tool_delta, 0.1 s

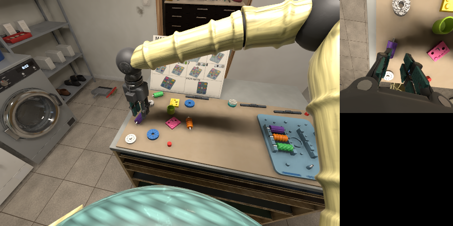R -128 448 434, 0 100 0, 94 0 -35, 33. Camera 537, 0 73 69, 100 0 0

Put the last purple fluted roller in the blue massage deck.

R495476510501500499499
